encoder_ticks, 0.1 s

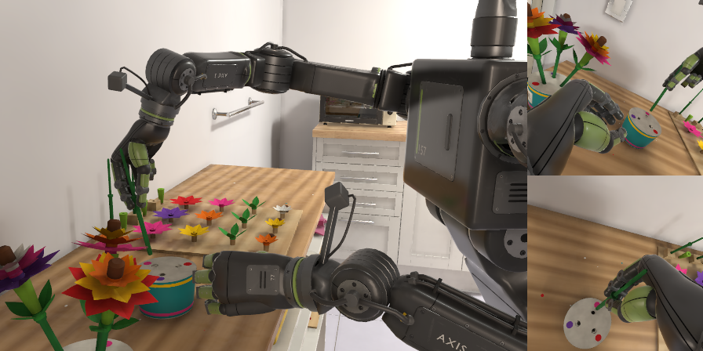R joints 99 17 -96 72 -98 80 -83, 593 -34 180, -16 36 -92, 78 -53 -34, 0, tips 15 41 124, 24 55 126, 6 50 124, -10 41 59, -22 40 54. L joints -4 44 -11 127 44 -28 68, 448 142 130, 30 -87 -40, -95 -25 -16, 11, tips 15 -34 124, 21 -60 125, 4 -60 125, -12 -60 122, -28 -62 109. Torso joints 466. Base. Camera 442 786 419, -7 -97 -23, -100 7 1
3177,2236,958,2865,931,2958,1098,0,15,41,124,24,55,126,6,50,124,-10,41,59,-22,40,54,2004,2550,1918,3498,2543,1725,2821,11,15,-34,124,21,-60,125,4,-60,125,-12,-60,122,-28,-62,109,466,0,0,2048

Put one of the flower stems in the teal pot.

3169,2234,956,2867,926,2950,1104,0,16,47,122,23,51,125,6,50,124,-10,41,59,-21,41,53,2004,2550,1917,3498,2544,1725,2821,11,15,-34,124,21,-59,126,4,-60,125,-13,-60,122,-28,-62,109,466,0,0,2048
